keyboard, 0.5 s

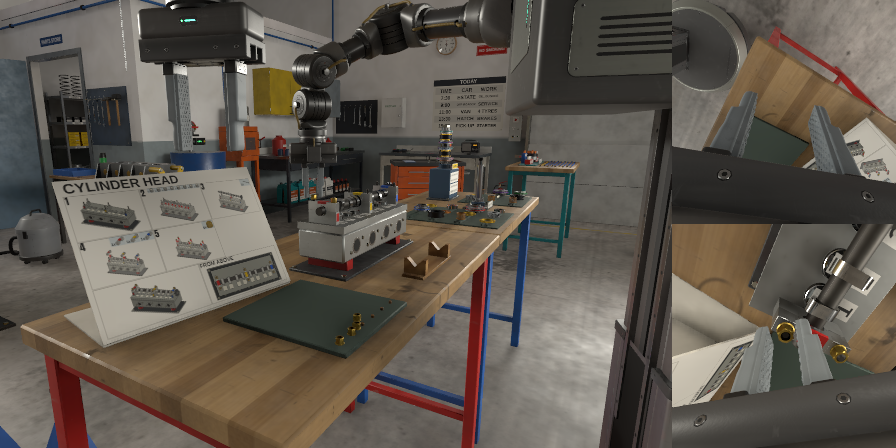R -57 151 1077, 0 100 0, 99 0 14, 22. L -129 8 453, 0 100 -1, -97 0 23, 48. Base. Camera 343, 0 21 98, 100 0 0

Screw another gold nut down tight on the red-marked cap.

R> d1 q62
